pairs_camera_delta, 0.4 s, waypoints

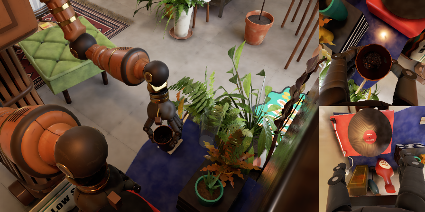R -114 218 573, 0 65 76, 62 -60 51, 126, tips 0 -75 145, 23 74 147, 0 74 147, -23 74 147. L 19 110 899, 12 89 44, -98 3 21, 55, tips 0 39 145, 23 -24 147, 0 -34 146, -23 -32 146. Camera 956, 0 -65 -76

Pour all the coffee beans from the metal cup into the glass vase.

R: position x=+0 y=+0 z=+0 | L: position x=+80 y=-59 z=+12 rotation rx=+7.6 ry=+7.7 rz=-0.3 grip=-15 thumb thumb_x=+0 thumb_y=-10 thumb_z=-2 index index_x=+0 index_y=+5 index_z=-2 middle middle_x=+0 middle_y=+6 middle_z=-1 ring ring_x=+0 ring_y=+6 ring_z=-1
